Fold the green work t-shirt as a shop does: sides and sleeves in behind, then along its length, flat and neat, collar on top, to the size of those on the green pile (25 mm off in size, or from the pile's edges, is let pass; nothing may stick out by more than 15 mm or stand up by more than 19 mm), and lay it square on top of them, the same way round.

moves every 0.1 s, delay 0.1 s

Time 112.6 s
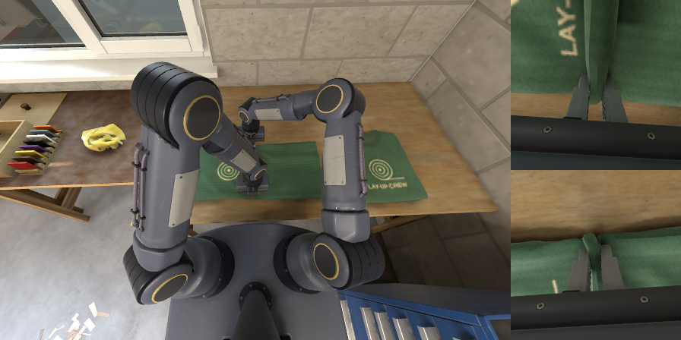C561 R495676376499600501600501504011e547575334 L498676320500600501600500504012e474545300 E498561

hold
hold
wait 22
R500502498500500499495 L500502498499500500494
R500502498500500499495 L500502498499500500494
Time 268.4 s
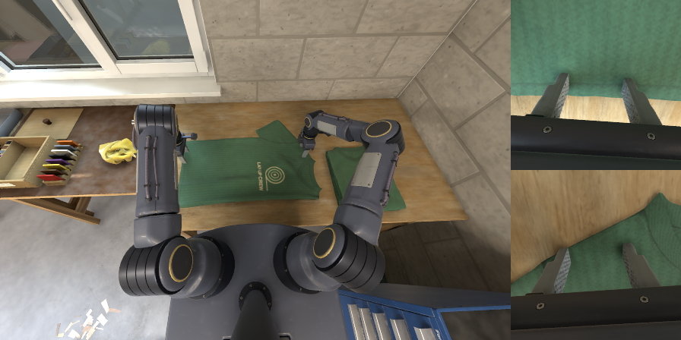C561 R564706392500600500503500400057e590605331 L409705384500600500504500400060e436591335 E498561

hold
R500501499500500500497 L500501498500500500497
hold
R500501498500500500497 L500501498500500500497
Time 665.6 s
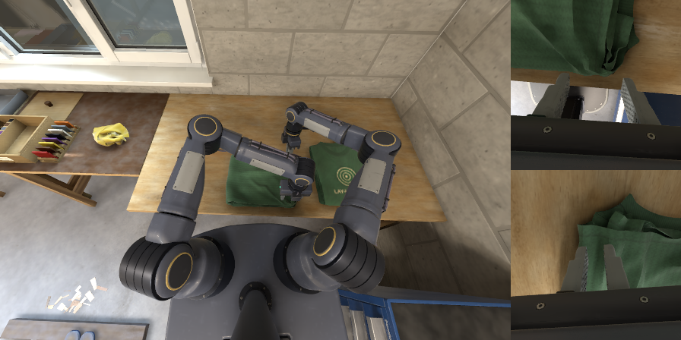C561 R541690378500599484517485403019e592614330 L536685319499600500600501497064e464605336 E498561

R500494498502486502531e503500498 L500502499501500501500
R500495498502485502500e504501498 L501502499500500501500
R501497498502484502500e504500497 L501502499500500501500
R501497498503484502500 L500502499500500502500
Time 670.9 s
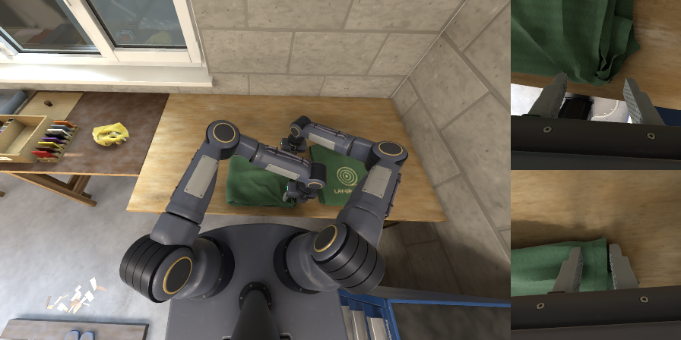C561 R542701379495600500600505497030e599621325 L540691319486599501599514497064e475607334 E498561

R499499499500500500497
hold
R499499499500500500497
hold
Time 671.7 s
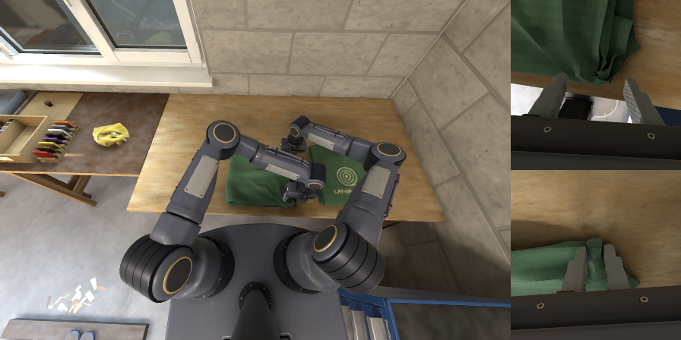C561 R542701379495600500600505497018e598622325 L540691319486599501599514497064e476608334 E498561

R500500499500500500497
hold
R499499499500500500497
hold
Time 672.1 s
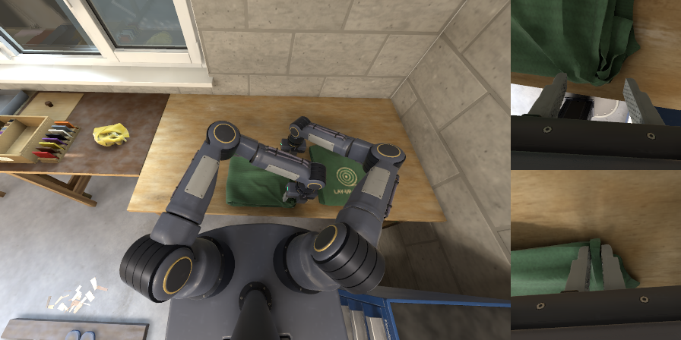C561 R542702379495600500600505497009e598623325 L540692319486599501599514497064e476608334 E498561

R499499499500500500497
hold
R500499499500500500497
hold
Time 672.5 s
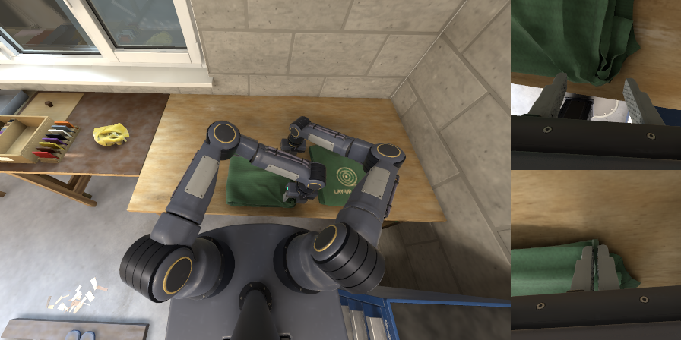C561 R542702379495600500600505497004e598623325 L540692319486599501599514497064e476608334 E498561

hold
R499499499501500499507
R498499499
R498499499500500500500
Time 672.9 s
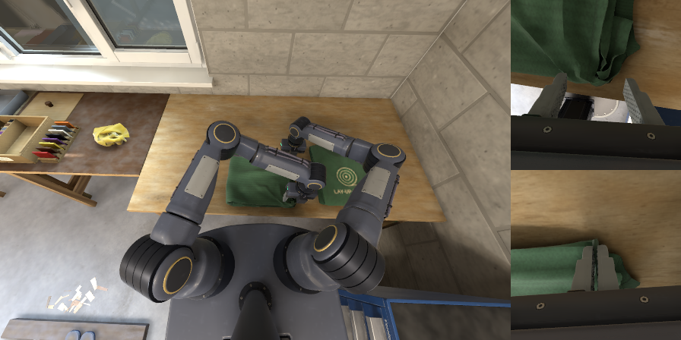C561 R542702379495600500600505497004e598623325 L540692319486599501599514497064e476608334 E498561

R498499500
hold
R498499499
hold
R498499499
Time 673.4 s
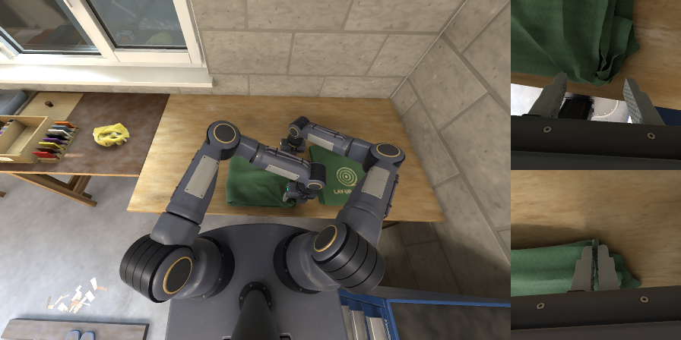C561 R542702379495600500600505497004e598623325 L540692319486599501599514497064e476608334 E498561

R498499499
R498499499
hold
R498499499
hold
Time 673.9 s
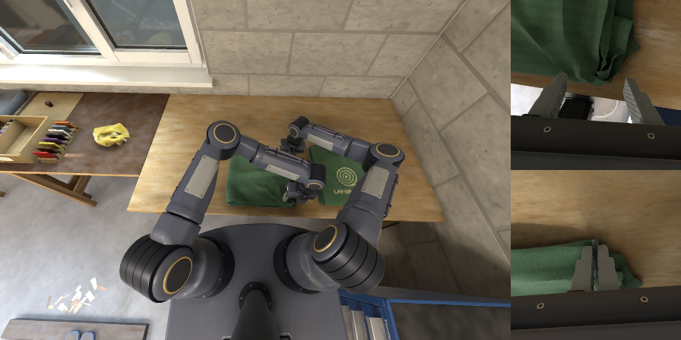C561 R541702379495600500600505497004e598623325 L540692319486599501599514497064e476608334 E498561

R498499499
hold
R498499499
hold
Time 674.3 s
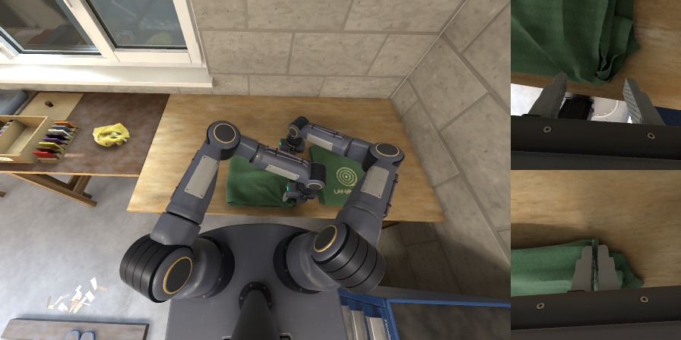C561 R541702379495600500600505497004e597623326 L540692319486599501599514497064e476608334 E498561

R498499499
hold
R498499499
hold
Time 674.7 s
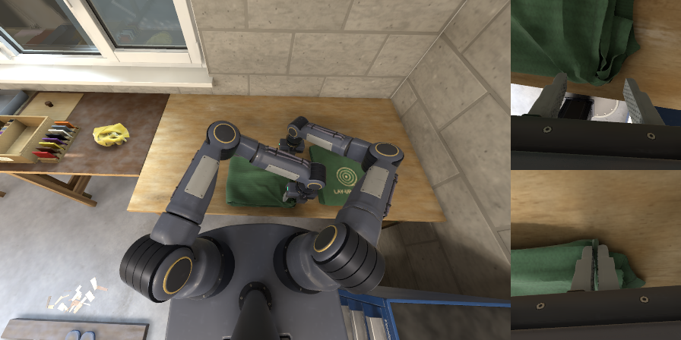C561 R540702379495600500600505497004e597623326 L540692319486599501599514497064e476608334 E498561

hold
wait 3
R500497499500500500490
R500496498
R500495497
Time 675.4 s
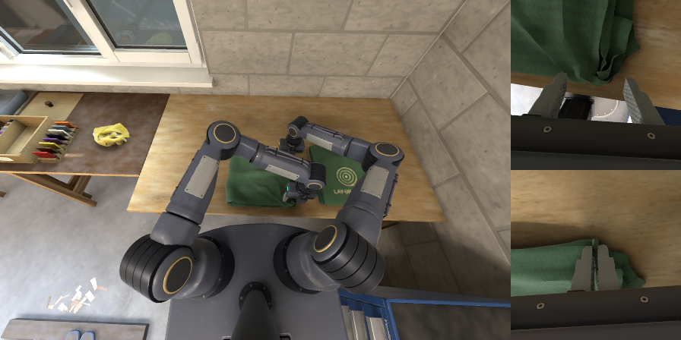C561 R540701379495600500600505497004e597622326 L540692319486599501599514497064e476608334 E498561

R501495496
R501496495
R501497494
R501498493
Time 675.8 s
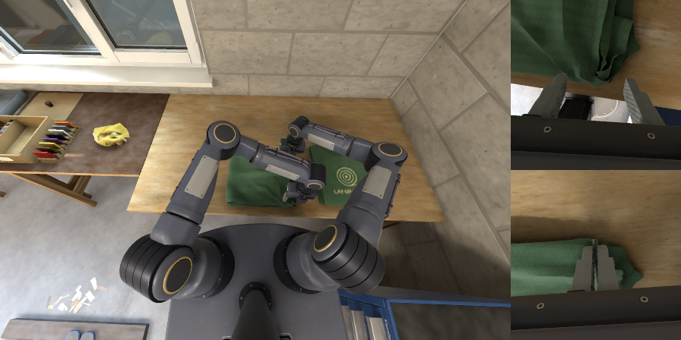C561 R541700377495600500600505497004e598621325 L540692319486599501599514497064e476608334 E498561

R501499494
R500500495
R500500496
R500500497
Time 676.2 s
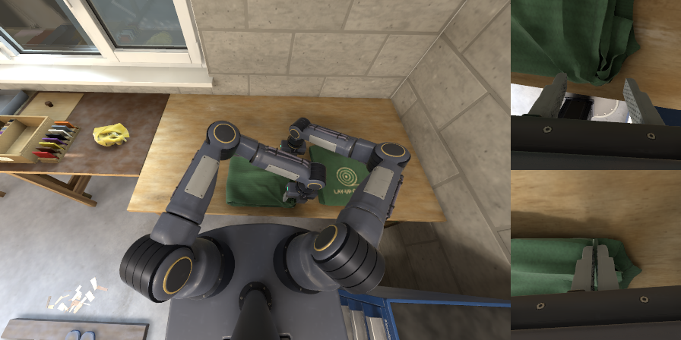C561 R541700375495600500600505497004e600621324 L540692319486599501599514497064e476608334 E498561

R500501497
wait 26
R499499499500500500540 L499500499
R500499499500500500540
R500498498500500500540 L499501499
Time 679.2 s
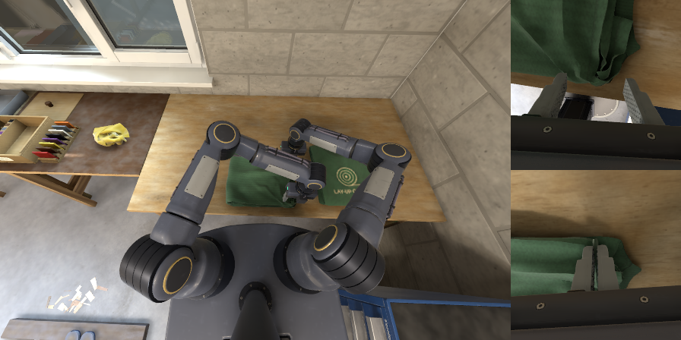C561 R542701374495600500600505497004e600621324 L540692319486599501599514497064e476608334 E498561

R500498498500500500540 L499501499
R501497498500500500540 L499501499
R502495497501500501540 L499501500
R502493497501500501529 L499501500
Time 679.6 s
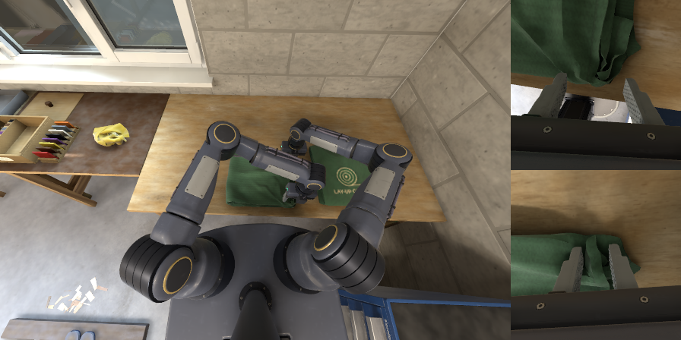C561 R542700374495600500600505497036e601620323 L539693319486599501599514497064e476608334 E498561

R503492497500500501500 L499501499
R503491495500500501500e506500495 L499502499
R503491495500500501500
R503493496500500501500 L499501499
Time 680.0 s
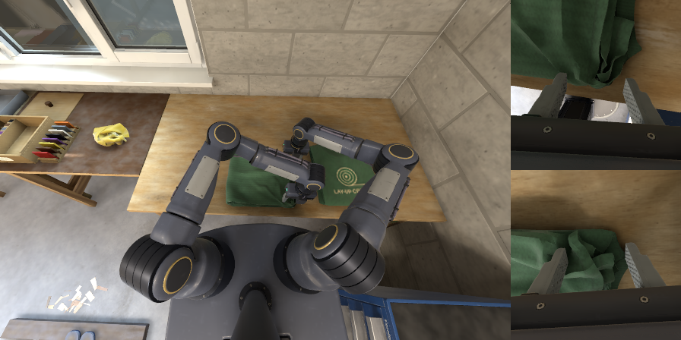C561 R544697373493600500600507497065e604619321 L539694319486599501599514497064e476609334 E498561

R502495497500500501500
R501497498 L499501499
R500498498
hold
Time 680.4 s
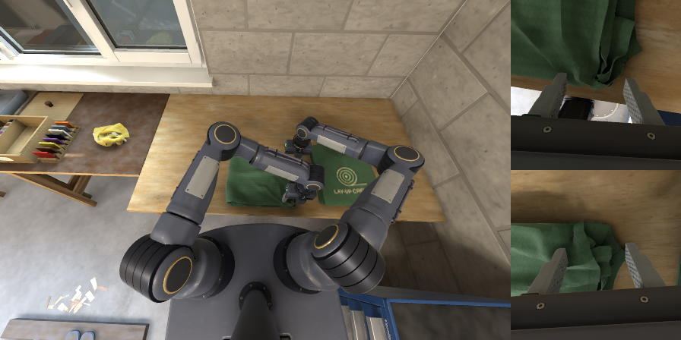C561 R545695372491600500600509497065e606618320 L539694319486599501599514497064e476609334 E498561

hold
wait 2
R499501499500500501509 L499502499
R499504499 L500504499
R499506500 L500506499
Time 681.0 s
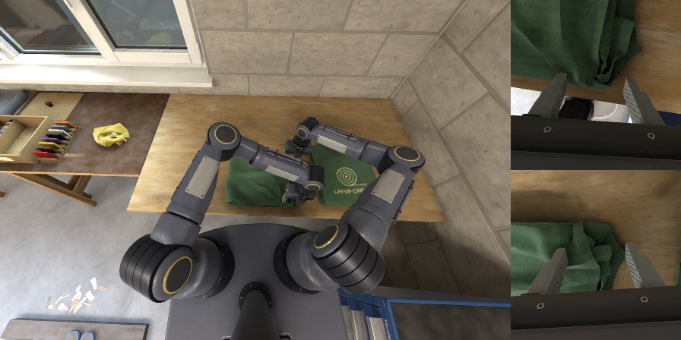C561 R545695371491600500600509497065e606618319 L539695319486599501599514497064e476609334 E498561

R499507500 L500507499e501508500
R498507499 L499508499
R498507499 L499508499
R498508499 L500508499
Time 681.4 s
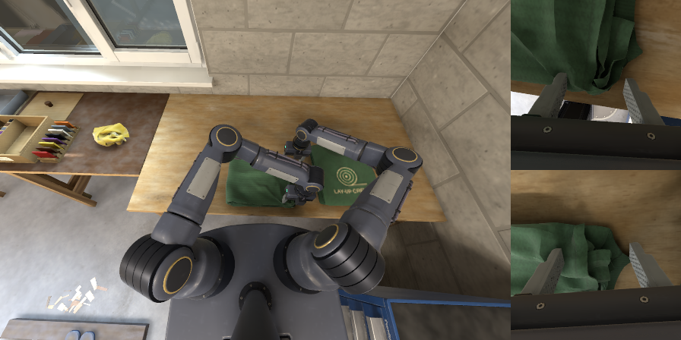C561 R545698372490600500599510497074e605620319 L540698319486599501599514497064e476612333 E498561

R499508499 L500509499
R499507499 L500508499
R499507500 L500507498
R499506500 L500506499
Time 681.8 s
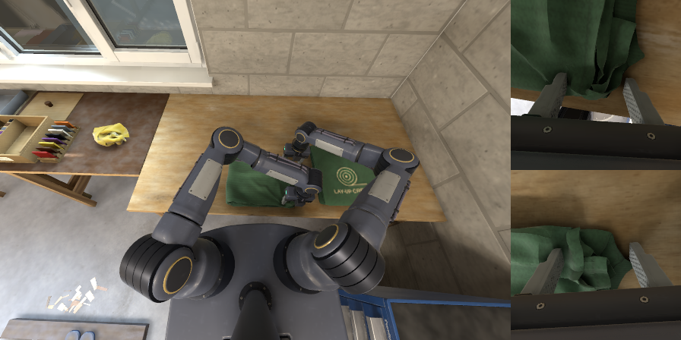C561 R544702371490600500599510497074e605622320 L540702319486599501599514497064e477614333 E498561

R499505499 L499505499
hold
L499502499
hold
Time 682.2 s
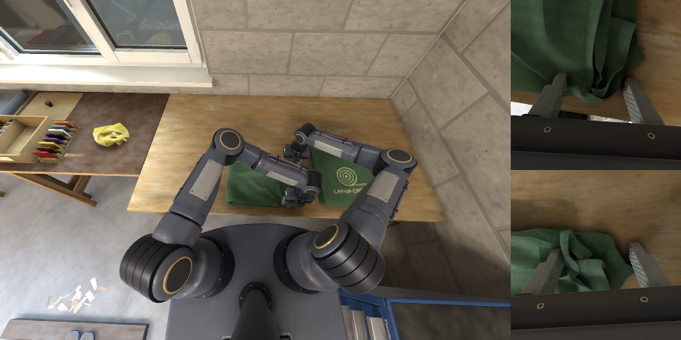C561 R544704372490600500599510497074e605623320 L540703319486599501599514497063e478614333 E498561

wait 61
R498502499500500500497 L498502499500500500497
L498502499500500501500
R497501499500500501500 L497502499
hold
R496502499 L496502499
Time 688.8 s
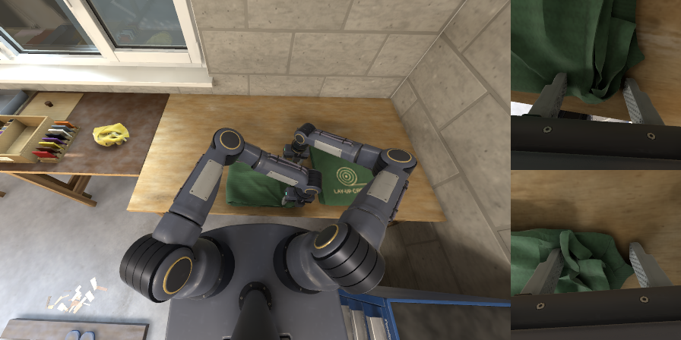C561 R544703372490599500599510497075e604623320 L540703319486599501599514497064e478614333 E498561

R497502499500500500497 L496502499500500502497
R496501499500500501500 L496502499
R496501499500500501497e500508498 L496502499500500502497
Re500507498 L495502499e502504500
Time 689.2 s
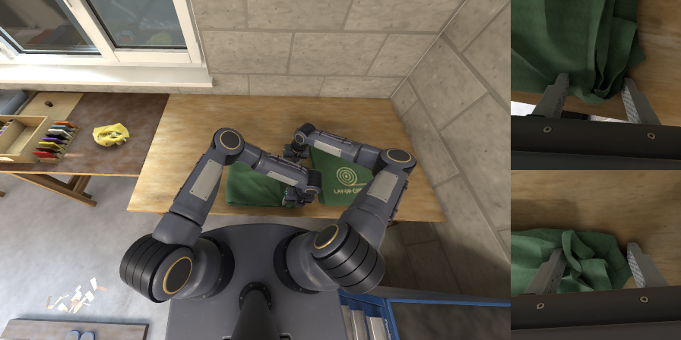C561 R544704372490599500599510496069e604623321 L540703319485599500599515497059e478614333 E498561

R497501499500500501497 L495502499500500502497e500505500
L495502499500500503500
R497501499500500501497 L495502499500500503497
hold
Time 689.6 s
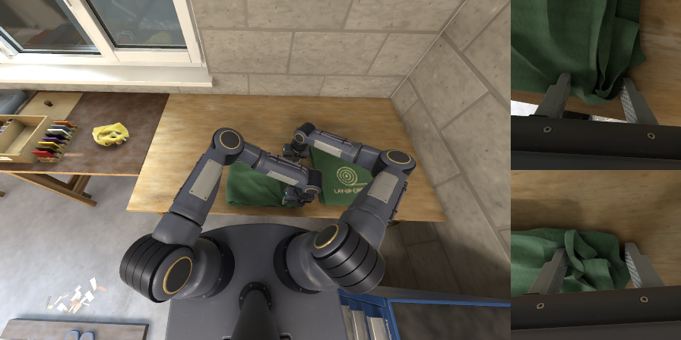C561 R543703372489599500599511496064e604624320 L539702319484599500599516497055e478614333 E498561

R497502499500500501497 L495502499500500503497
hold
R497502499500500501497 L495502499500500503497
R496502499500500502500 L494503499
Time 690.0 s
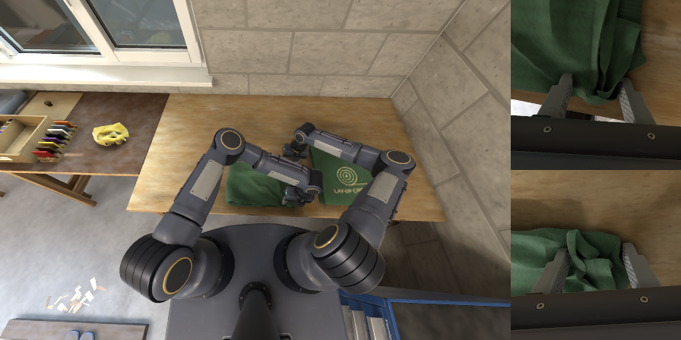C561 R542703372488599500599512496059e604624320 L539702319482598501598518497051e478614333 E498561

R496501499500499502497 L495503499500500503497
L494503499
R496502499501500502497 L494503499500500504497
R496502499 L493503499
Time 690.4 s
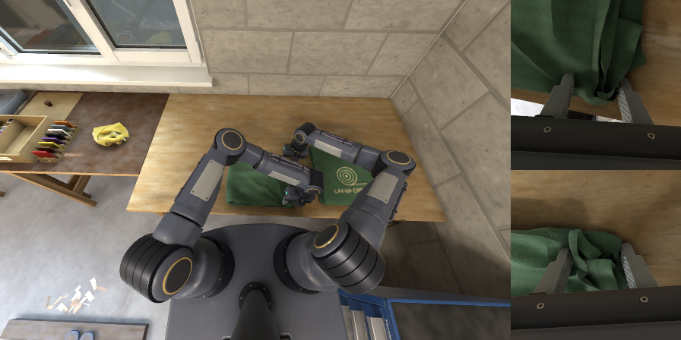C561 R542703372487599500599513496055e604625320 L538702319481598501598519497048e479614333 E498561

R496502498500500502497 L494503499500500504497
L493503499500500504500
R495502499500500502497 L494503499500500504497
L493503499500500505500
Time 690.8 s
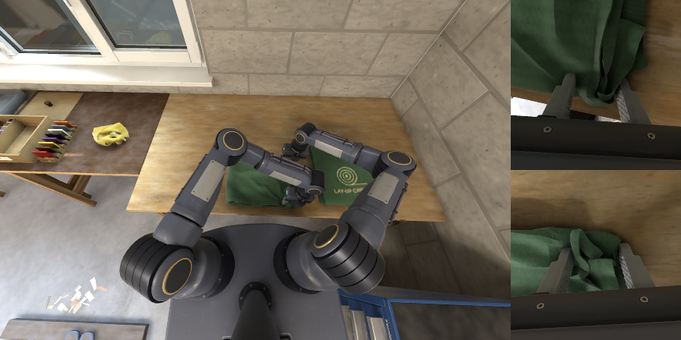C561 R541703372485599501599515496051e605625320 L538702319478598501598522497045e480614332 E498561

R495502499500499503497 L494503499500500505497
R494502499 L493504499500500505500
R494502499500500503497 L494504499500500505497
R494502499500500503500 L493504499500500506500
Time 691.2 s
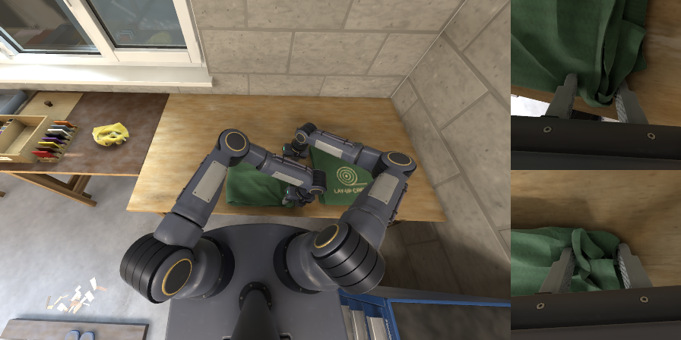C561 R541703372484599500599516496048e605625319 L537702319475597501597525497041e482614332 E498561

R495502499500499503497 L493504499500500506497
R494502499500499504500 L492504499500500506500
R494502499500500504497 L492504499500500506497
L492505499
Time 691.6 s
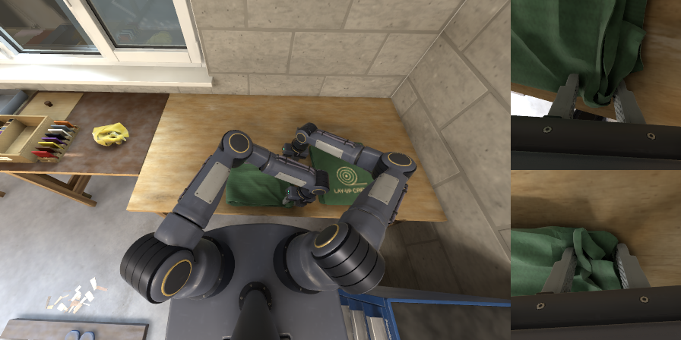C561 R540702372481598500598519496045e605626319 L537702319470595501595530497038e484614331 E498561

R495503498501499503497 L493505499500500503497
R494503498501499504500
R493503499500499505497 L492505499500500503497
R493503499500500505500
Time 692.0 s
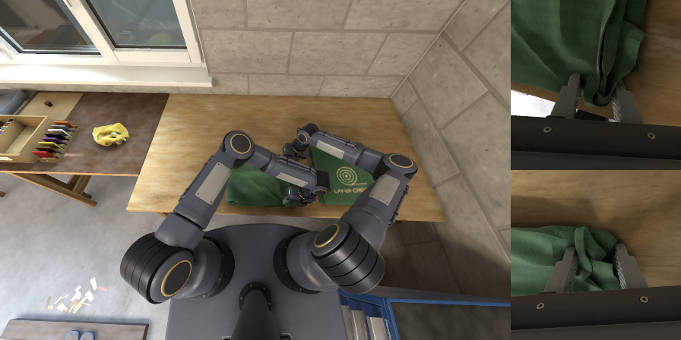C561 R540702372479598501598521496042e606626318 L536702319468595501595532497034e485614330 E498561

R492503499500500505497 L493505499500500502497
R491503499500500506500
R490503499500499507497 L494505499500500503497
R492504498501499507500
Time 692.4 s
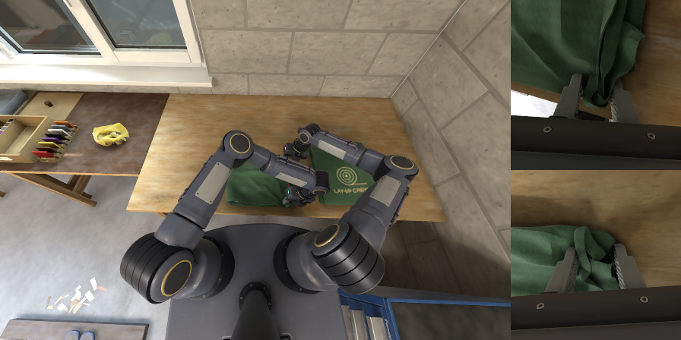C561 R540702373476597501597524496040e606627317 L536702319468595501595532497030e484614330 E498561

R491504498501499507497 L495504499500500502497
R492504498500500506500
R491505499500500506497 L495504499500500502497
hold
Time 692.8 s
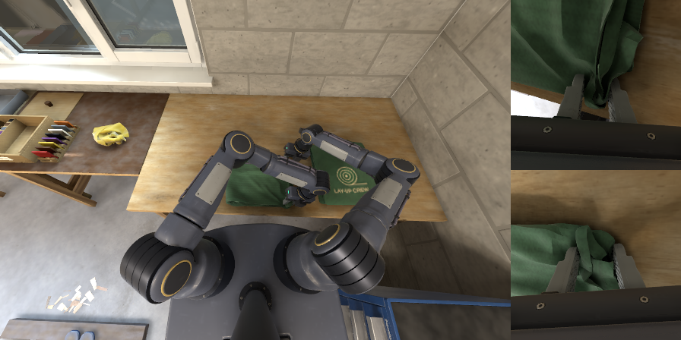C561 R539702373470595501595530496039e608629315 L536702319467594501594533497025e485614330 E498561

R491505498500499504497 L495504499500500501497
hold
R490505498500500503497 L495503499500500502497
hold
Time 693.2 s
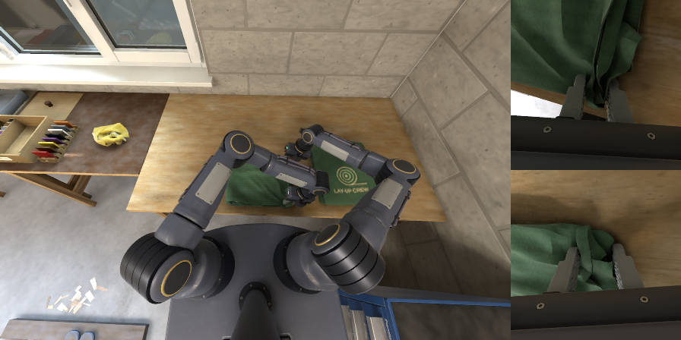C561 R539702373469595501595531496037e608629315 L536702319467594501594533497022e484614330 E498561

R490505498500499504500 L496503499500500501497
R493505499500499504497
L497503499500500501497
R492505499500499503497
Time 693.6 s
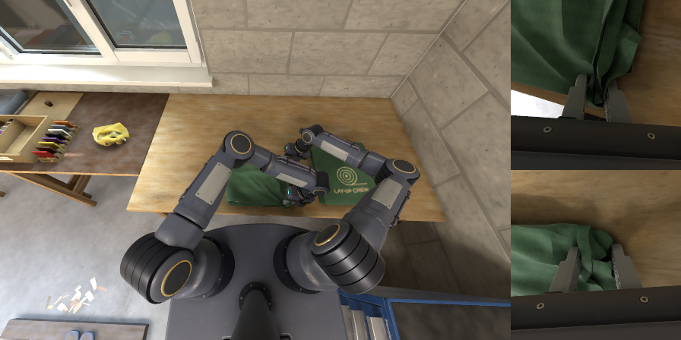C561 R539702373469595501595531496034e608629315 L535702319466594501594534497019e485614330 E498561

L497503499500500501497
R492505499501499503497
L497503499500500500497
R492505499500499504497
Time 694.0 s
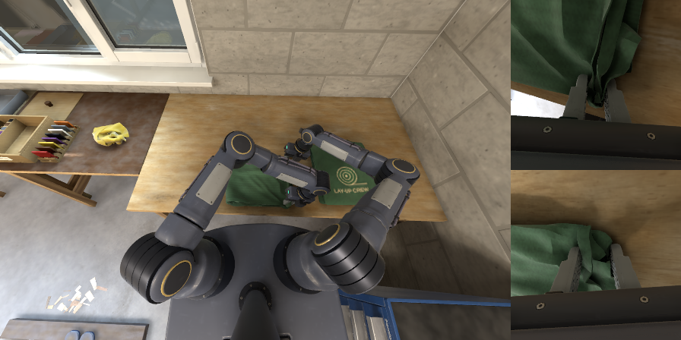C561 R539702373469595501595531496033e608629315 L535702320466594501594534497017e485614330 E498561

hold
R491505499500500503497
hold
R491505498501499503497
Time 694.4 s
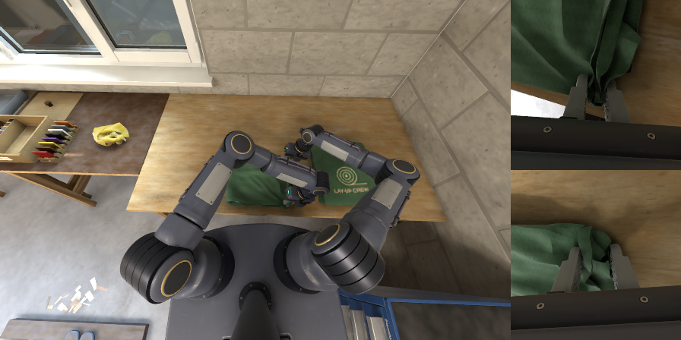C561 R539702373469595501595531496031e608629315 L535702320466594501594534497017e485614330 E498561

hold
R494504498500499503497
hold
R493504499500499503497
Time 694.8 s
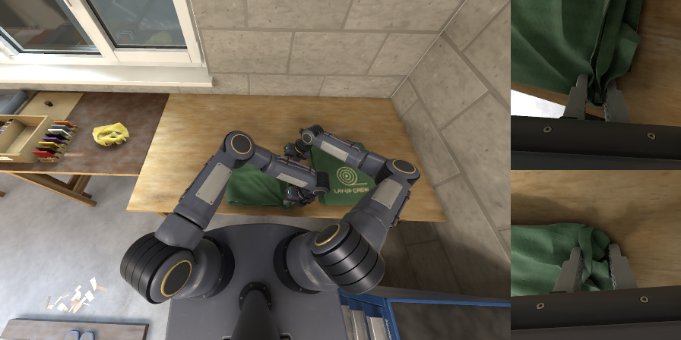C561 R539702372468595501595532496028e608629315 L535702319466594501594534497017e485614330 E498561

hold
R495504499500500502497
hold
R494504499500500502497
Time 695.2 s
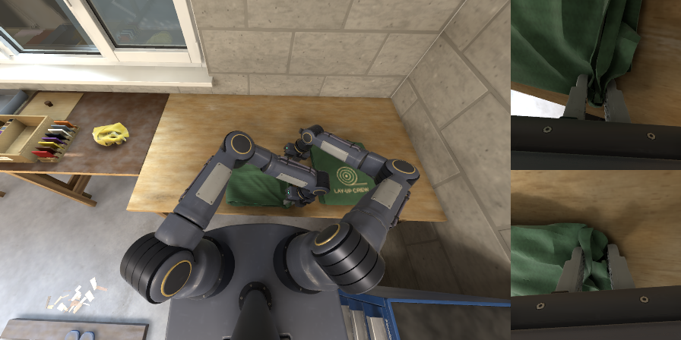C561 R539702372468595501595532496025e608629315 L535702319466594501594534497017e485614330 E498561

hold
R495504499500499502497
hold
R495503499500499502497
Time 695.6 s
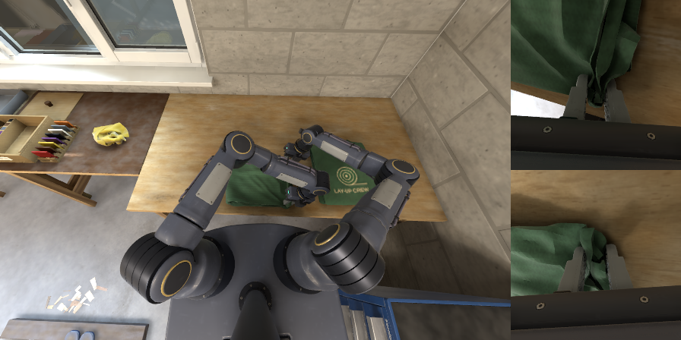C561 R539702373468595501595532496022e608629315 L535702319466594501594534497017e485614330 E498561

hold
hold
R494503499501500501497
hold
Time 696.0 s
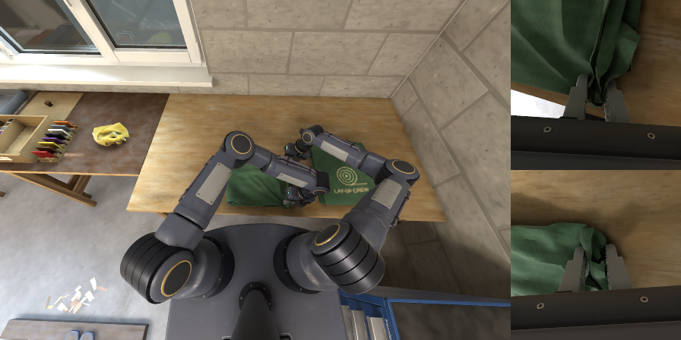C561 R539702372467595501594533496021e608629315 L535702319466594501594534497017e485614330 E498561

R496503498500500502497
hold
R497503499500500501497
hold
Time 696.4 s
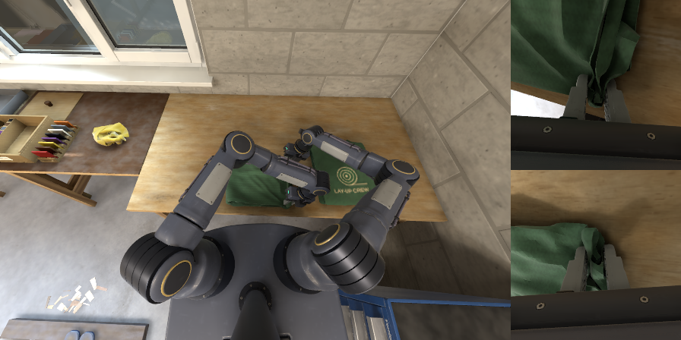C561 R538702372467594501594534496018e608630315 L536702319466594501594534497017e485614330 E498561

R497503499500500501497
R497503499500500501491 L496503499500500501491
R497503499500500500492 L496503499500500501491
R499503499500500500494 L497503499500500501491
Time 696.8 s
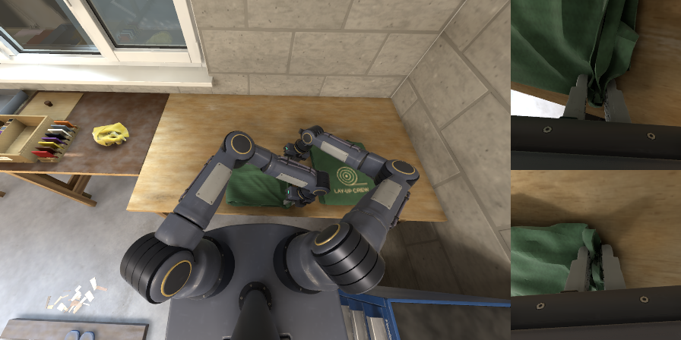C561 R538702372466594501594534496013e608630315 L535702319466594501594534497017e485614330 E498561

R499503498500500500494
R499503498500500500494 L497503499500500500492
L498503499500500500494
R500504499500500499495 L498503499500500500494
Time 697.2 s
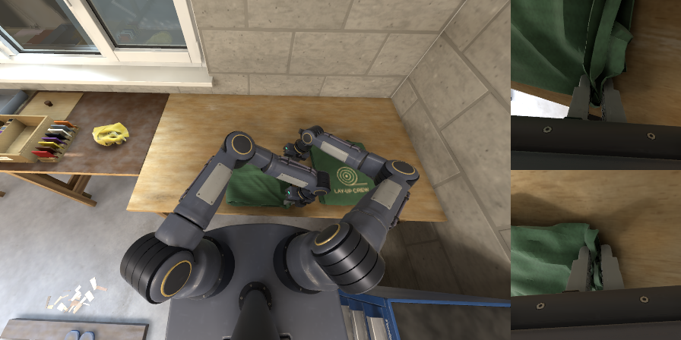C561 R538702372465594501594535496010e609630315 L535702319465594501594535497011e486614330 E498561

R500504499500500499495 L498504499500500500495
R500503499500500499495 L498504499500500499495
L499504499500500499495
hold
